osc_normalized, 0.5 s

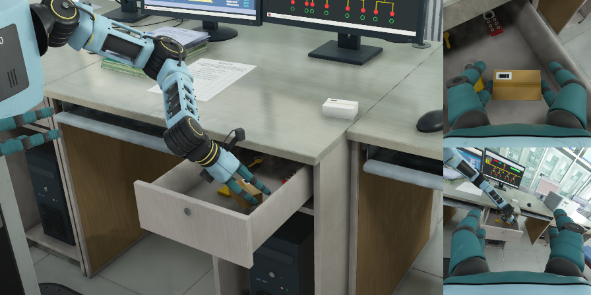R 388 -105 398, 18 98 -7, 92 -14 36, 112, tips 19 -66 131, 19 66 131, -19 66 131, -19 -66 131. L 501 350 74, 32 56 -76, 87 -50 0, 98, tips 19 57 131, 19 -57 131, -19 -46 133, -19 45 133. Camera 1237 -691 841, -54 70 -46, 81 58 -7

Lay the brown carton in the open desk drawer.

[0.000, 0.000, 0.000, 0.000, 0.000, 0.000, -1.00, 0.000, 0.000, 0.000, 0.000, 0.000, 0.000, 0.000, 0.000, 0.000, 0.000, 0.000, 0.000, -0.002, 0.001, -0.034, 0.000, 0.000, 0.000, -0.76, 0.000, 0.000, 0.000, 0.000, 0.000, 0.000, 0.000, 0.000, 0.000, 0.000, 0.000, 0.000]
